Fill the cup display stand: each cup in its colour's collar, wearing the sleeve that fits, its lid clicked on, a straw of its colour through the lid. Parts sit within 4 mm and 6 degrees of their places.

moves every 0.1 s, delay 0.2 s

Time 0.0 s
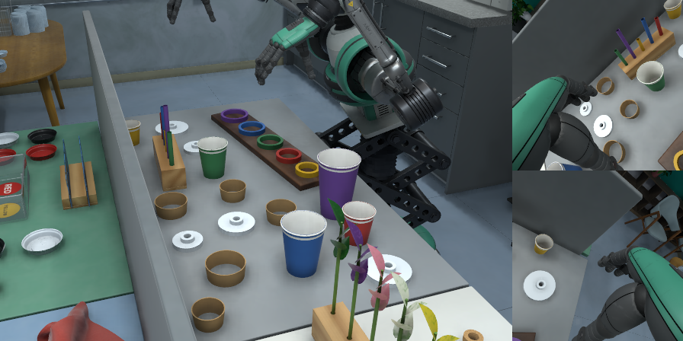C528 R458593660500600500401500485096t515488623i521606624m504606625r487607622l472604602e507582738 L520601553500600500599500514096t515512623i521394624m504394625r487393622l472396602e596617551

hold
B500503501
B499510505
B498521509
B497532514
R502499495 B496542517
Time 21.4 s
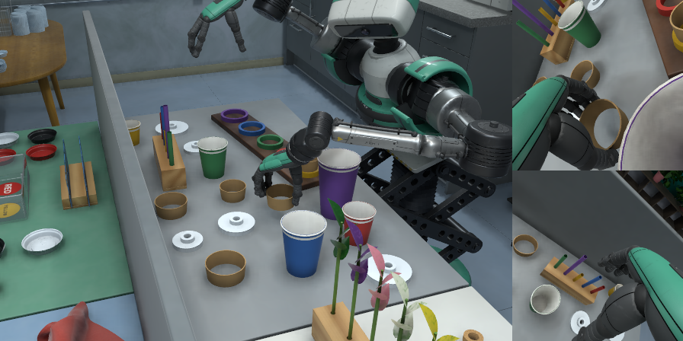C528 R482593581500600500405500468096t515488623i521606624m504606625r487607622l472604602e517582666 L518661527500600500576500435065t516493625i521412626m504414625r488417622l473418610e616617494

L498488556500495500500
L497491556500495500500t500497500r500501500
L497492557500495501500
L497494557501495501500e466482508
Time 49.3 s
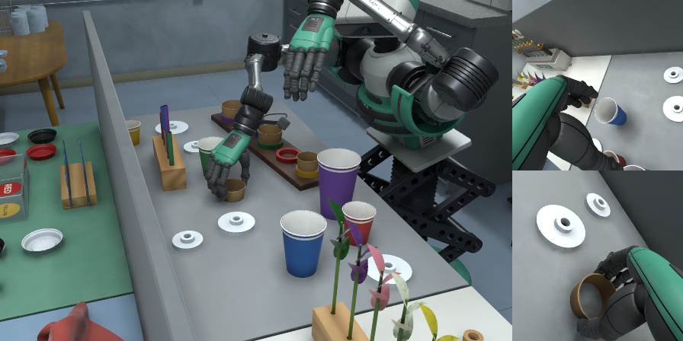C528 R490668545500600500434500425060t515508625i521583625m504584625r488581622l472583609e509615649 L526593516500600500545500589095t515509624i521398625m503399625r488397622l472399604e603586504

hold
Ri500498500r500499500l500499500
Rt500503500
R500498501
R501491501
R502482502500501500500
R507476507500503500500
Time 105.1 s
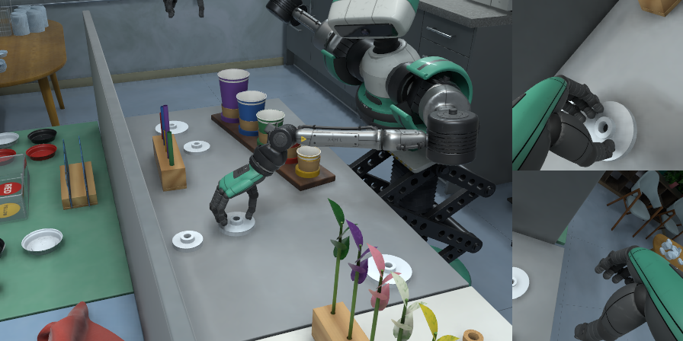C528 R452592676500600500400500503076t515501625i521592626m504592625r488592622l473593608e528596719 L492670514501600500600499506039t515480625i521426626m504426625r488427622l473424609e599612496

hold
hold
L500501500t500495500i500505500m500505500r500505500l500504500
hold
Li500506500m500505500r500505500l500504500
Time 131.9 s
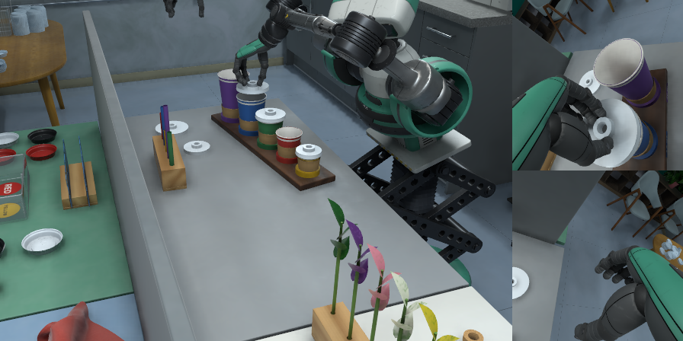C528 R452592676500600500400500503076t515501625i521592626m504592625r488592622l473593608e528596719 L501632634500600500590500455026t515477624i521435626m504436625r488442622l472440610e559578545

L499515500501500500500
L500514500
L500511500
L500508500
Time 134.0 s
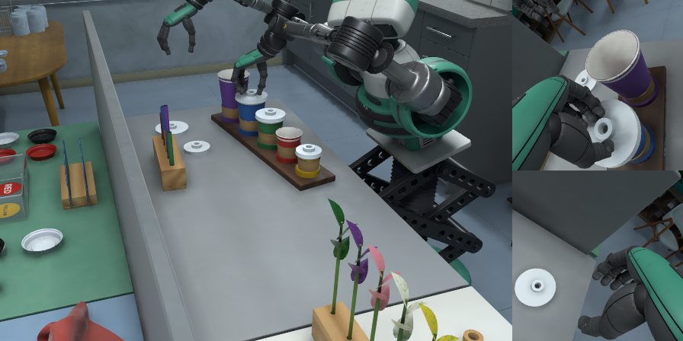C528 R446618661500600500404500474051t515513625i521579626m504579626r488579622l472581609e525606721 L500638635500600502590501455036t514482624i521430626m504431625r488437622l472434610e557580545

R492546478499487500500t500501500i500501500 L507465465e519494473
R492546479499488500500i500501500m500501500 L509467457e522499467
R493547482500490500500 L509471452499500499500t500499500e524502465
R495545485500492500500 L510473450e524505466
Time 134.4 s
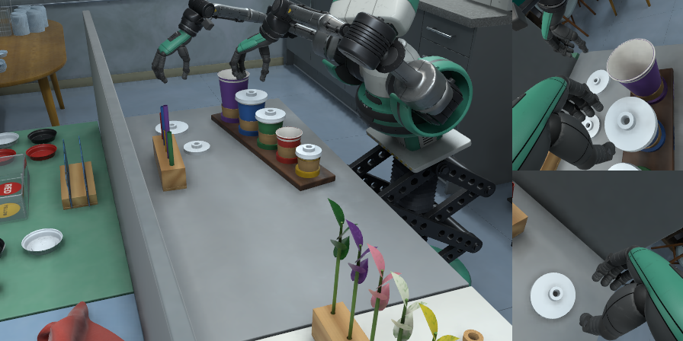C528 R442636651500600500410500456047t515515624i521577625m504578625r488579622l472581609e523610719 L502624626499600503590502456045t515484624i521424626m504424625r488423622l473422610e563577538

R497537491500495500500 L510475449e526506467
R499528496 L511476449e526508469
R500514499499499501500 L510478448e526510472
R500504500 L510479448e526511474
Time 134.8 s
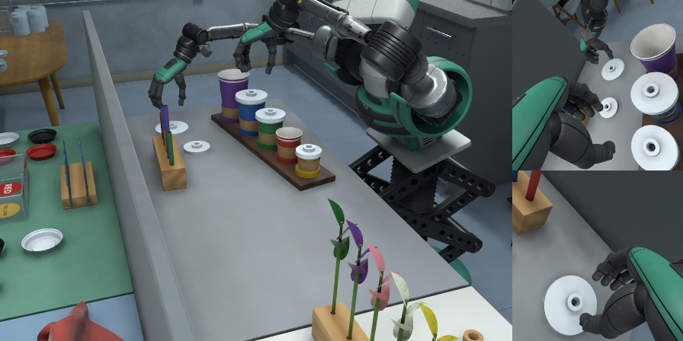C528 R439655645500600501416501446048t515516625i521578625m504579625r488579622l472581609e520616717 L505613606499600502590501456044t515483624i521424626m504424625r488423622l472421610e573578523

R500501500500500500500 L510480448e525512477
L510479447499500500500e525511480
L511481447e523512482
L511481447499500499500e522511485
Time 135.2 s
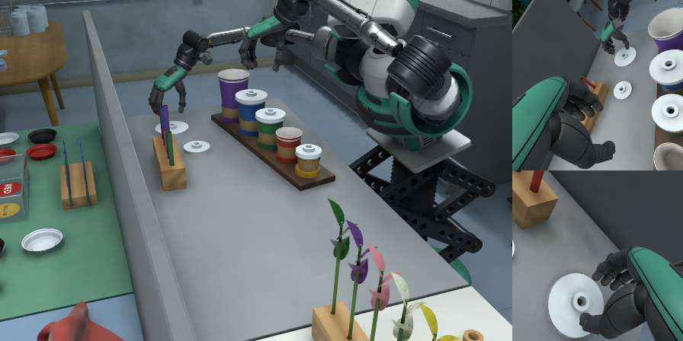C528 R439658645500600500417500445048t515516625i521578625m504579625r488579622l472581609e521617717 L509604584499600502590502456044t515483624i521424626m504424625r488423622l472421610e585583512

L510482447e520510487
L510484447e518510489
L510485449499500500500e517509491
L510490453e515509492
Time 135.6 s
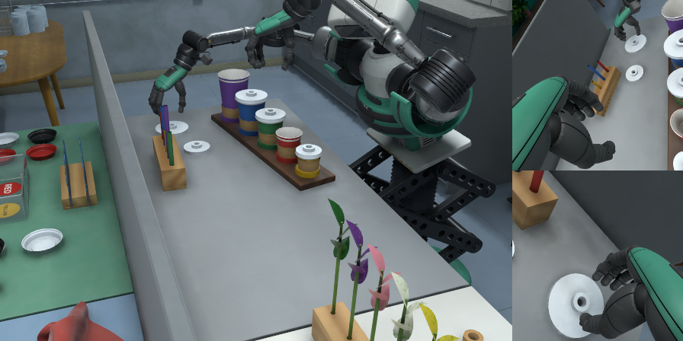C528 R439659645500600500416500445048t515516625i521578625m504579625r488579622l472581609e520617717 L514596562500600501590501456044t515483624i521424626m504424625r488423622l472421610e594588505

L507497464
L504502477
L502504489
hold
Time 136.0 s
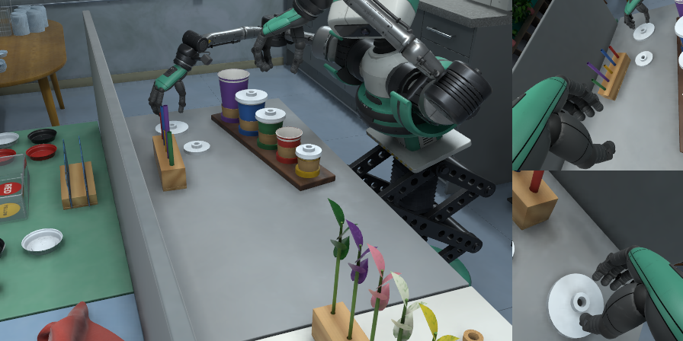C528 R439658644500600500416500445048t515516625i521578625m504579625r488579622l472581609e520616717 L517592543499600501590501456044t515483624i521424626m504424625r488423622l472421610e600592501

L500500500
hold
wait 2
R500508500t500505500i500495501m500496501r500495500l500494500
R499517501
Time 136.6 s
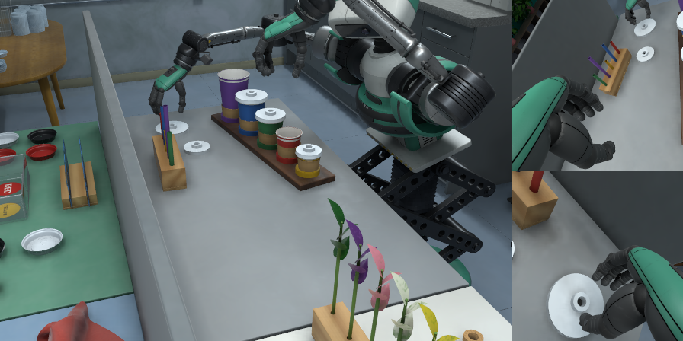C528 R439659645500600500416500445048t515516625i521578625m504579625r488579622l472581609e520617717 L518593540500600500590500456044t515483624i521424626m504424625r488423622l472421610e601593501

R499523501t500505500i500495500m500495500r500495500
R499521501t500503499m500499499
R500516500t500504499i500497499m500499499
R500508500t500501500i500500499m500498500
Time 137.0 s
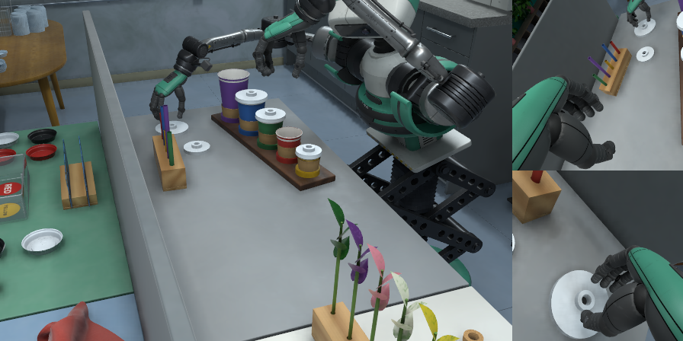C528 R439664645500600500416500445039t515520625i521573626m504575626r488574622l472576609e520618717 L518593540500600500590500456044t515483624i521424626m504424625r488423622l472421610e601593501

R501503500t500499500i500501500
hold
hold
hold
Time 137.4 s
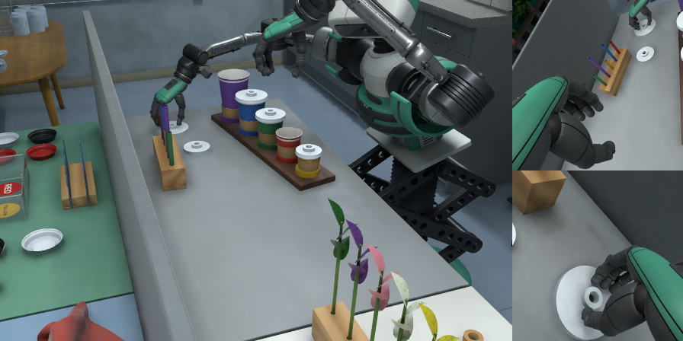C528 R439669645500600500416500445035t515522624i521572625m504573625r488573622l472575609e520620717 L518593540500600500590500456044t515483624i521424626m504424625r488423622l472421610e601593501

Rt500502500i500498500m500498500r500496500l501496500
Rt500504500i500496500m500496500r500494500l501494500
Rt500504500i500496500m500496500r500494500
Rt500504500i500496500m500496500r500494500l500495500
Rt500498500i500496500m500496500r500494500l500496500
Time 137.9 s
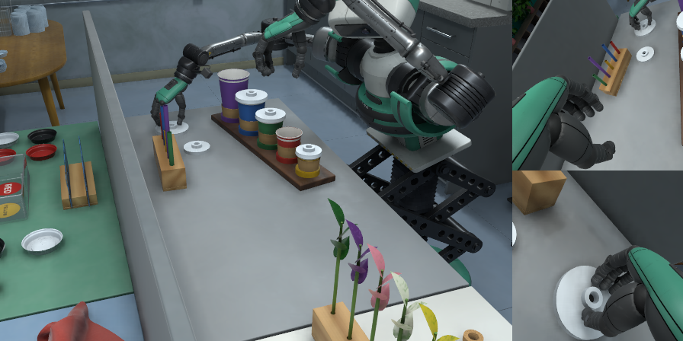C528 R439669645500600500416500445033t515523624i521571625m504570625r488570622l473572609e520620717 L518593540500600500590500456044t515483624i521424626m504424625r488423622l472421610e601593501

Ri500496500m500496500r500494500l500495500
Rt500498500i500496500m500501500r500494500l500496500
Ri500496500r500494500l500496500
Ri500496500r500494499l500496500
